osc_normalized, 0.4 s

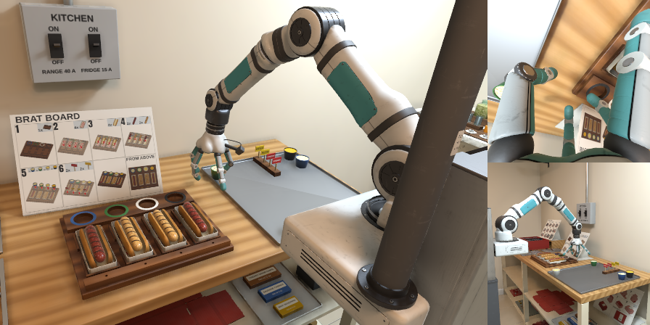R 672 109 102, 3 9 -100, 39 92 9, 69, tips 0 -42 147, 112 -36 130, 25 34 147, -25 34 146, -112 -37 129. Base. Camera -286 631 688, 74 -51 -44, -53 -84 9

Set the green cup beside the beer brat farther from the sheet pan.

[0.455, -0.409, -0.034, -0.022, -0.008, -0.381, 0.13, 0.000, 0.000, 0.000, 0.000, 0.000, 0.000, 0.000, 0.000, 0.000, 0.000, 0.000, 0.000, 0.000, 0.000, 0.000, 0.000, 0.000, 0.000]
